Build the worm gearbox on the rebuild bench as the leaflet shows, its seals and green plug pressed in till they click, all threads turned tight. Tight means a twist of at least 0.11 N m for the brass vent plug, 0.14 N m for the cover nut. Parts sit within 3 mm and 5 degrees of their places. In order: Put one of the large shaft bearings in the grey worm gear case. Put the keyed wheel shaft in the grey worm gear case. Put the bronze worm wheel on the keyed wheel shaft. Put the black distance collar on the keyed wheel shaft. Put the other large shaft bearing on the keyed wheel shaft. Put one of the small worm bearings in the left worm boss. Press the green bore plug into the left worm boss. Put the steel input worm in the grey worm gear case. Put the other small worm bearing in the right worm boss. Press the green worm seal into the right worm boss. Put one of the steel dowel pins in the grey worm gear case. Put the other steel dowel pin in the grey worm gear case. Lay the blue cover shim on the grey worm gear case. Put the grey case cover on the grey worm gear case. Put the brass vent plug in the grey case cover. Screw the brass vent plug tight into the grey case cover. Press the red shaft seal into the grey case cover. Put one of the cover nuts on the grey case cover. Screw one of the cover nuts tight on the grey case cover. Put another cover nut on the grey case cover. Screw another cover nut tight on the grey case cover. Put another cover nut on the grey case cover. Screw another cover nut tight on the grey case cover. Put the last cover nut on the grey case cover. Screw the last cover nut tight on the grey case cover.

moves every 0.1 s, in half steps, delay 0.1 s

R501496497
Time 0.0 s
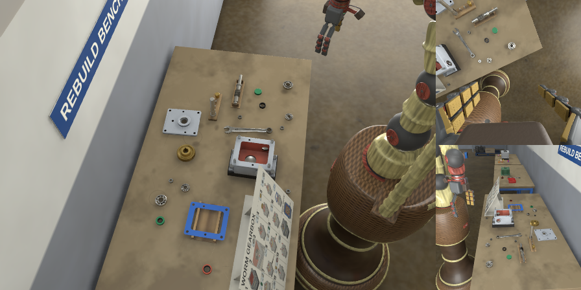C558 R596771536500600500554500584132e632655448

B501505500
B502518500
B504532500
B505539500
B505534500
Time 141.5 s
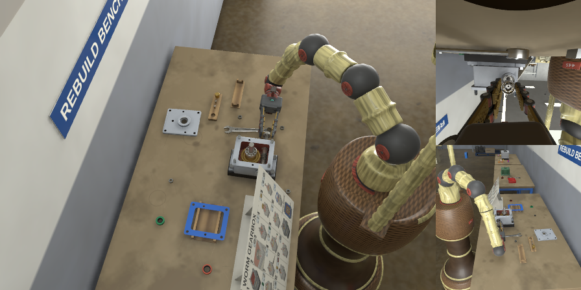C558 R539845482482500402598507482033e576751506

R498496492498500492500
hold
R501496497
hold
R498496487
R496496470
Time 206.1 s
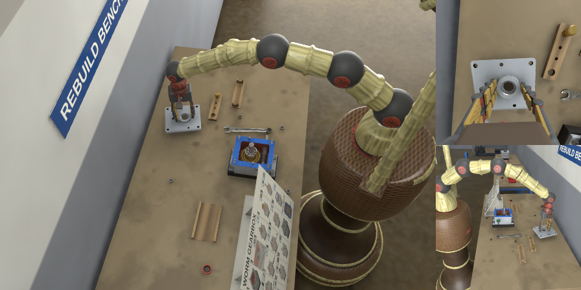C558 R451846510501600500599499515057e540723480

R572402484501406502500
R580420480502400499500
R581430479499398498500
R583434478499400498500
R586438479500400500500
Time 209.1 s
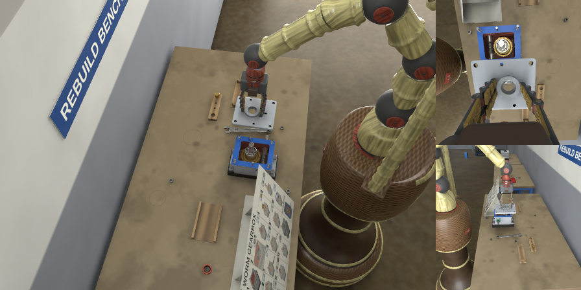C558 R521801479499600500402499519057e601664457

R500508402
R501524412
R503538438
R503542467499500498500
R504524489
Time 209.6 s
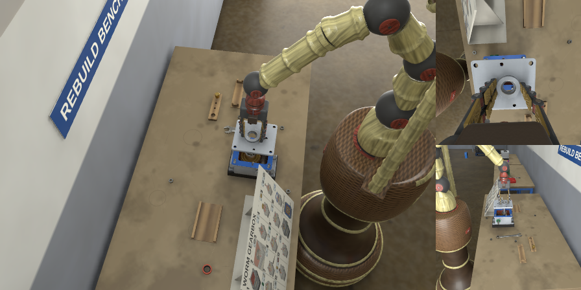C558 R520807454500600501402500518057e598665450

hold
hold
hold
hold
hold
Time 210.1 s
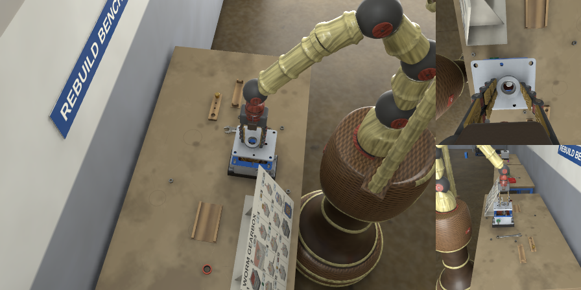C558 R520811453500600500402500518057e595667449

R500510500
R501530502
R503536501
R501526502
R503510501
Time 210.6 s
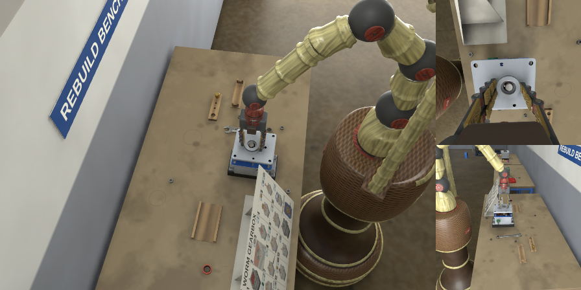C558 R520819453500600500402500518057e590670450

R504500500
R504494500
R504494500500502500500
R503496501
R502494499499500498500
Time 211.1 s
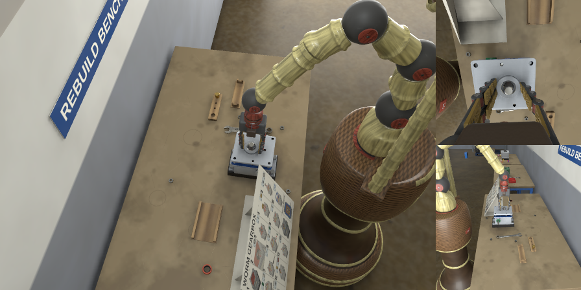C558 R520822453500600501402500518057e588672450

R502494499
R503494501
hold
hold
hold
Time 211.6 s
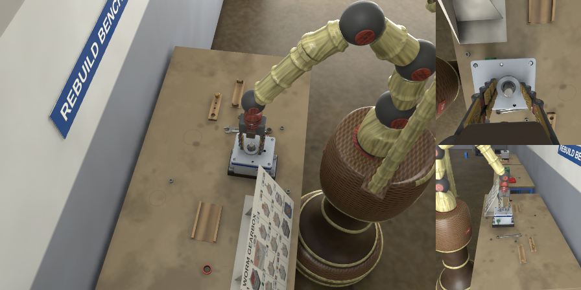C558 R519824453501600500402501518057e586673450

hold
R503496501
R503506501
R503510501
R502508499
hold
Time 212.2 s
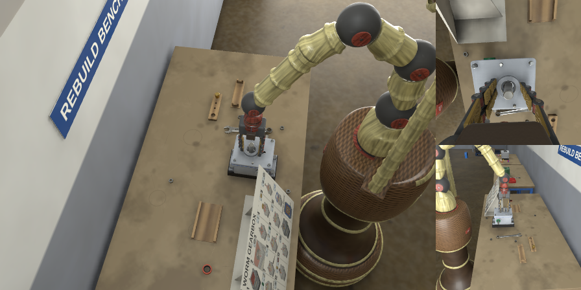C558 R519827453501600500402501518057e584674450

hold
R504508500500500500510
R504508500500500500509
hold
hold
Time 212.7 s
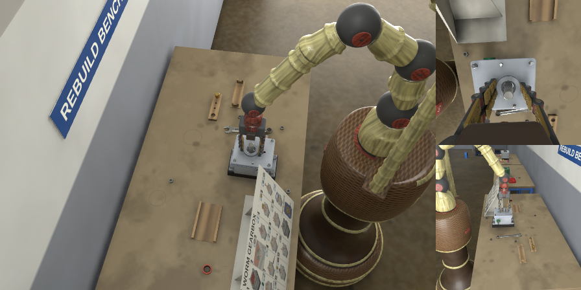C558 R519827453501600500402500518059e584675450

R506506499
hold
hold
hold
R509474500
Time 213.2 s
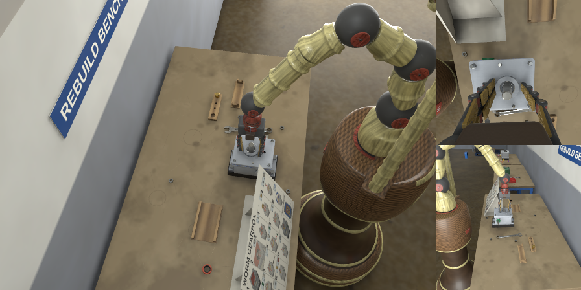C558 R519827453501600500402501518065e583675450

R509442500500502500490
R505416502499502503474
R506410508500500500500
R496418531
R481434556
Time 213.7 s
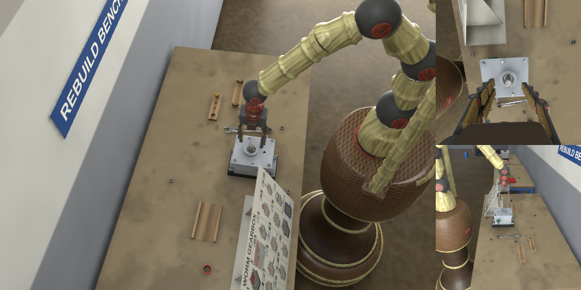C558 R519810454500600501402500519064e594667450

R468464588
R463490608
R462512615
R464524615
R466532611
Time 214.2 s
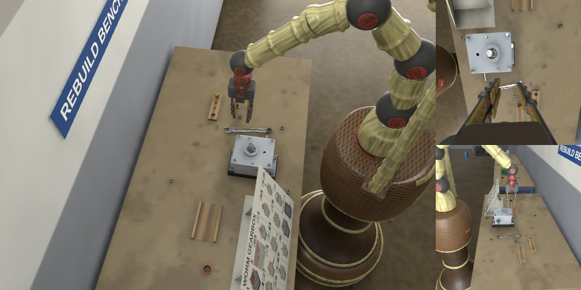C558 R510805480501600499402501519040e590668459

R466536611
R465542609
R464546610
R464548610
R464550607
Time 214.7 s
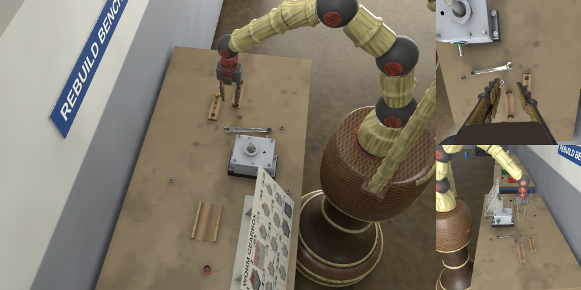C558 R499816510501600499402501519040e576680474

R467552604
R466556602502500504500
R469562598
R472568590
R480566566
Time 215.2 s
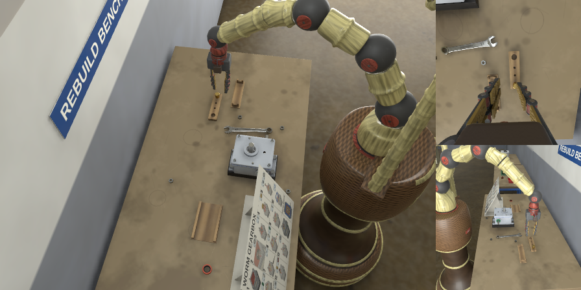C558 R490832538501600499402501519040e564698492

R490558538
R499534516
hold
hold
R502498499
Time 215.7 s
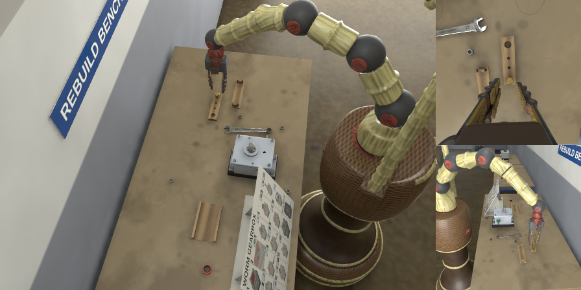C558 R487842545500600500402500519040e559709499

R500502500500500500493
R498518501
R497534499
R499536498
R500526500
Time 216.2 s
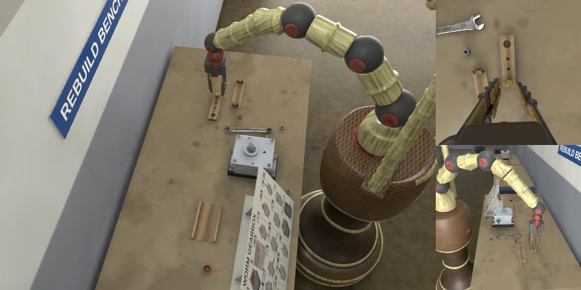C558 R487848545500600500402501519040e557712499

R504520500
R504518500
R503510501
hold
hold
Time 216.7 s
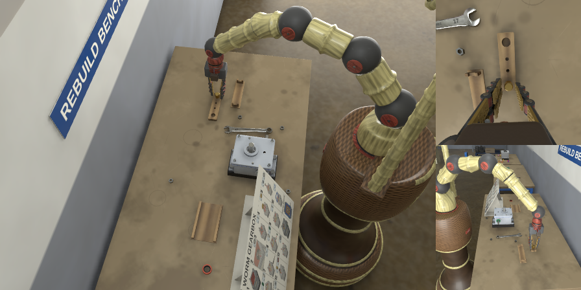C558 R486853545500600500402500519033e556716500

R504496500500500500467
hold
hold
hold
hold
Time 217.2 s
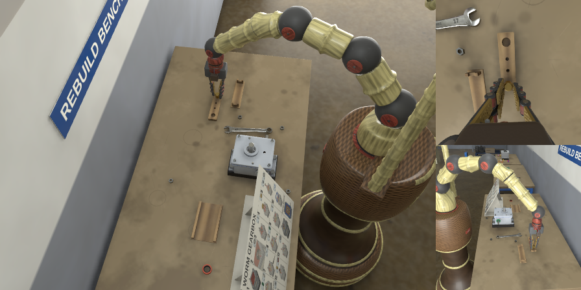C558 R486853545500600500402500519021e556716500

hold
hold
hold
hold
hold
R504466496500496500500
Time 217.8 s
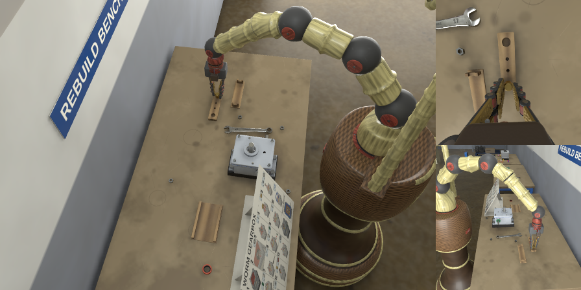C558 R486853545500600500402500519020e556716500

R509436487500490500500
R524416459500480500500
R538414429500470500500
R547420411500462500500
R551430401499458498500
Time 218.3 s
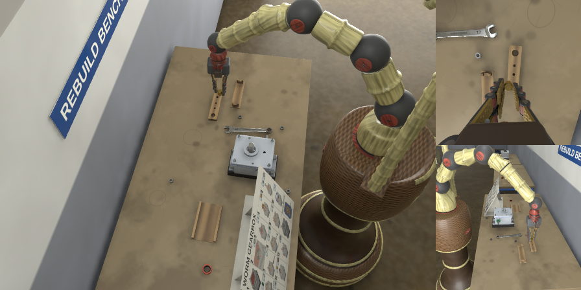C558 R491838537499600501400499505020e562701493

R553438397499454498500
R554442394496452497500
R554444394496452497500
R556446393499450498500
R557448391499448498500
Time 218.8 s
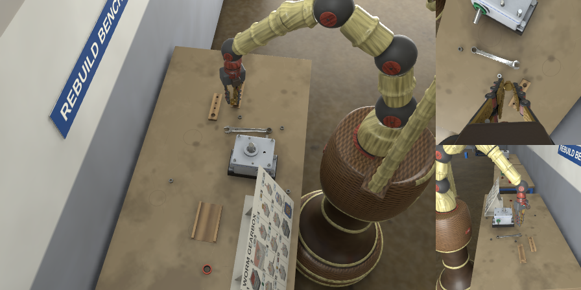C558 R504821508500600501407500463020e576681475

R559450390497448499500
R559456390497450499500
R557460391497450499500
R558466388498452496500
R557476386498454496500
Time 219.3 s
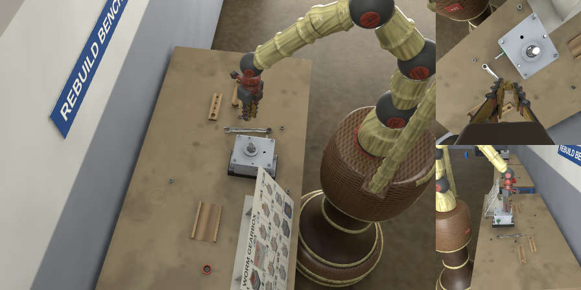C558 R519809478499600501434500425020e595667459

R555500392497458499500
R550522403497464499500
R535544436497472499500
R517552467497478499500
R507536487
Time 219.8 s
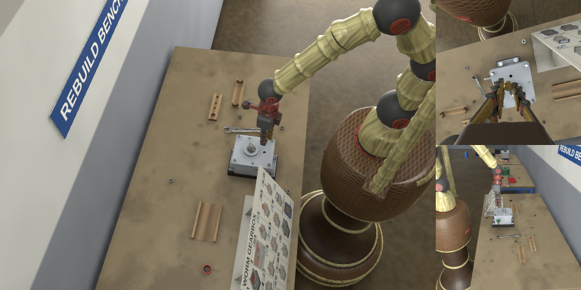C558 R532812452500600501465501406020e603665449

hold
R504496500
hold
hold
hold
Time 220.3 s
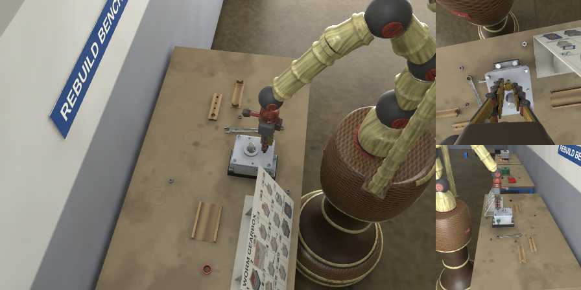C558 R533817451500600500469500405020e600666449

hold
R500496500
hold
hold
hold
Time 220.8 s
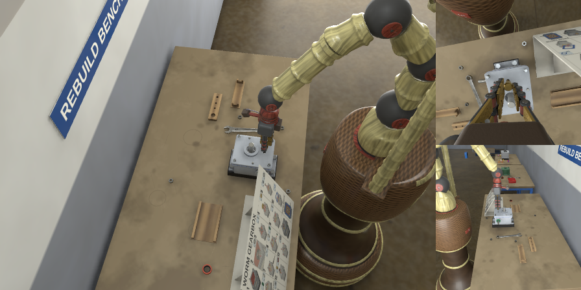C558 R532817451500600500469500405020e600666449

R503512501
R504526503500506500500
R504522503500548500500
R504510503500594500500
R505502502501616502500
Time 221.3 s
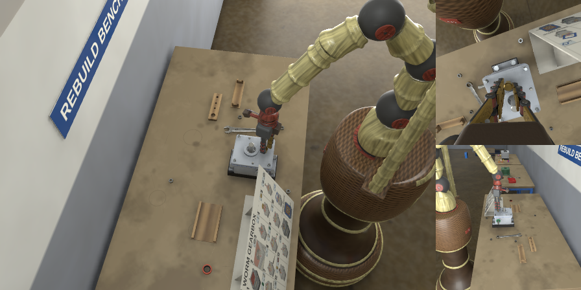C558 R532822451501600500447500415020e596668449

R508498503501618502500
R507498501500618500500
R506500499500618500500
R504502498499620498500
R504504500497620499500
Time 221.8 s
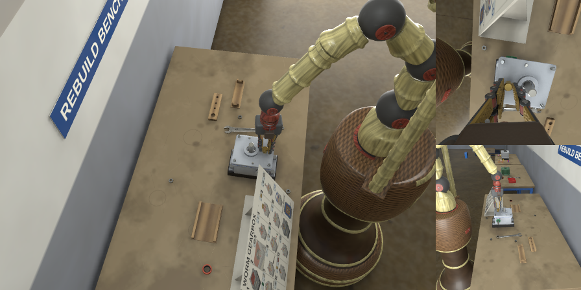C558 R533822451499600501401499510020e596668449

R504504500500618500500
R504504500500618500500
R504504500500620500500
R504504500500620500500
R504504498500618500500
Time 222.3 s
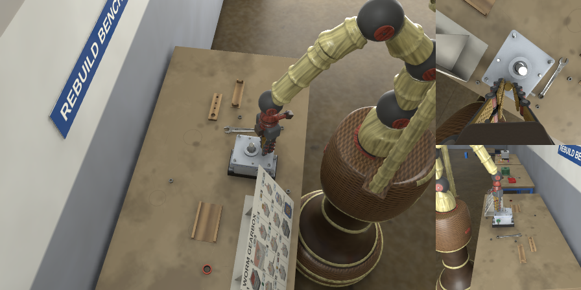C558 R533823451500600500466500594020e595669449

R504504498500620500500
R502504499500620500500
R502504499500618500500
R502504499500618500500
R502504499500620500500
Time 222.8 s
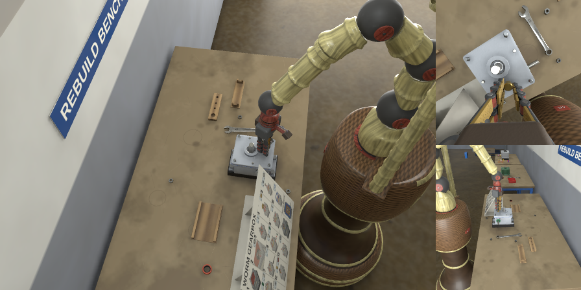C558 R533823450500600500570500572020e595669449

R502502499500620500500
R502502499500620500500
R502502499500620500500
R502502499500618500500
R500502500500618500500
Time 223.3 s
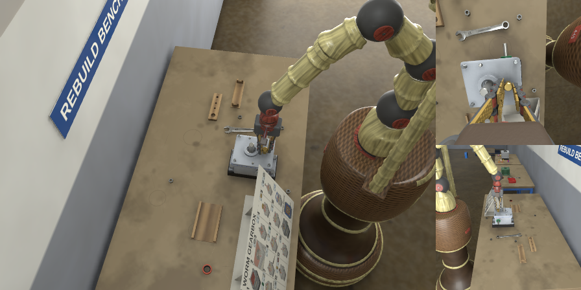C558 R532823450500600500595500468020e595669449

R500502500500620500500
R501502502500620500500
R501502502500610500500
R503502501500568500500
R503502501500526500500
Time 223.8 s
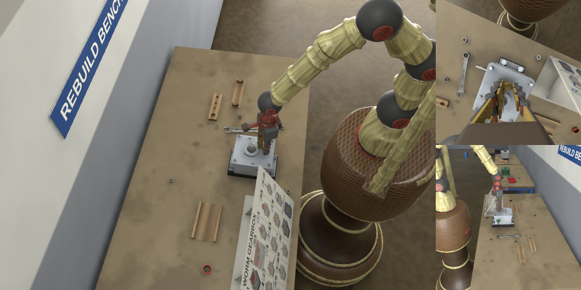C558 R532823450500600500520500402020e595669449

hold
hold
R502502499501498502510
R502502499501498502508
hold
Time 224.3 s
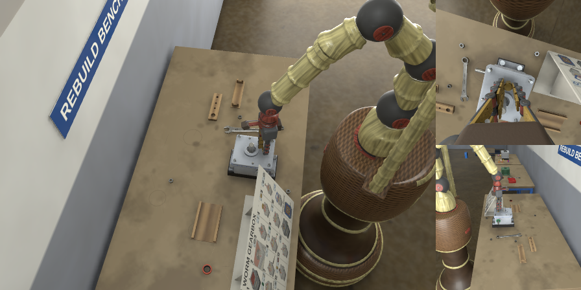C558 R532823450500600500514500401020e595669449

R503502501500500500500
hold
hold
R504496500500492500500
R504494500500452500500
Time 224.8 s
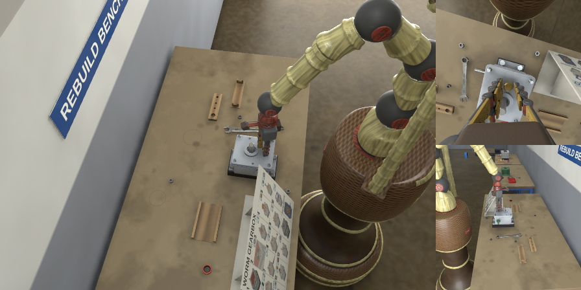C558 R532824450500600500515500401028e594669449

R504492500498410501500
R504492500498392501500
R503496501500388500500
R503498501501388502500
R503498501500388500500
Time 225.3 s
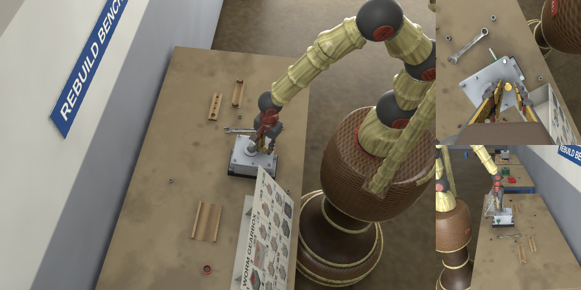C558 R532823450500600500585500447028e595669449

R504496500500388500500
R503496501500388500500
R503496501500388500500
R503496501500388500500
R503496501500388500500
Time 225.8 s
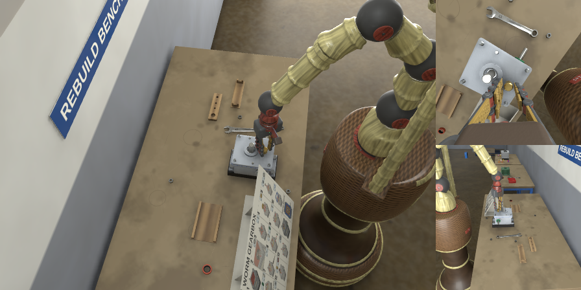C558 R532823450500600500588500548028e595669449

R503498501500388500500
R503498501500388500500
R503498501500388500500
R503496501500388500500
R503496501500388500500
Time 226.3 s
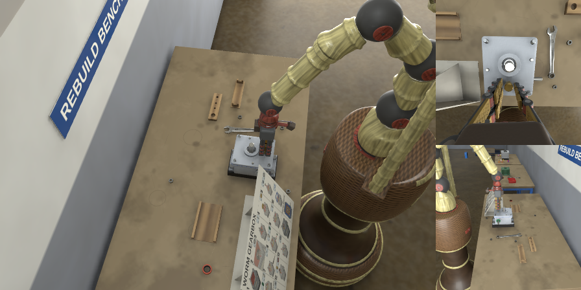C558 R532823450500600500501500600028e595669449

R504496500500386500500
R504498500500386500500
R503498501500388500500
R503496501500388500500
R503496501498388501500
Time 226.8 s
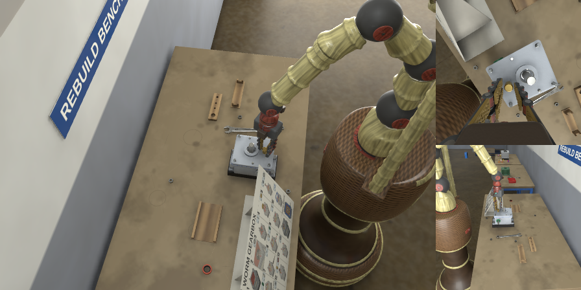C558 R533823450500600500413500550028e595669449

R503498501498388501500
R503498501501388502500
R503496501501388502500
R503496501500388500500
R503496501500388500500
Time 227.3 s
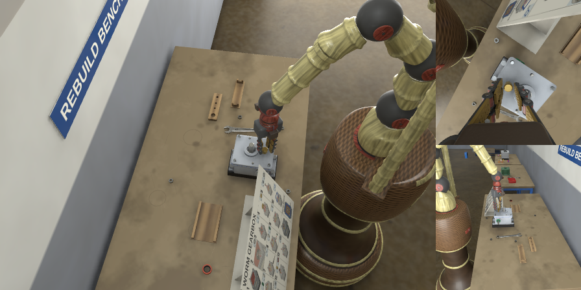C558 R533823450500600500414500449028e595669449

R503498501500388500500
R504498500500396500472
R504496500500434500500
hold
hold
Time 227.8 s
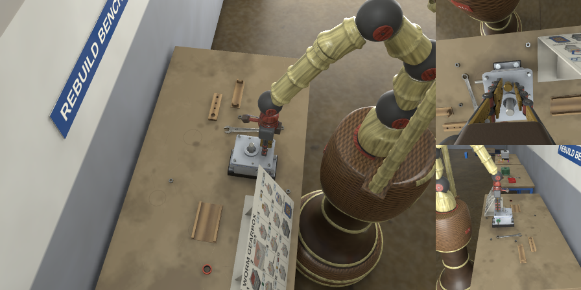C558 R533823450501600500479500402028e595669449

hold
hold
hold
hold
hold
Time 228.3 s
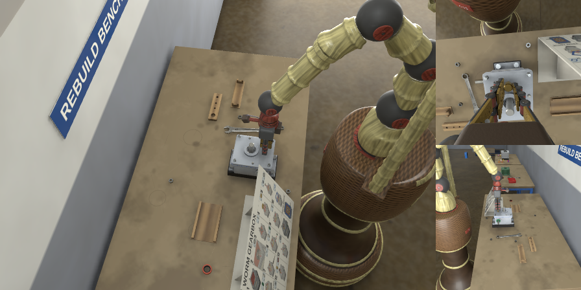C558 R533823450501600500478500402020e595669449

hold
hold
hold
hold
hold
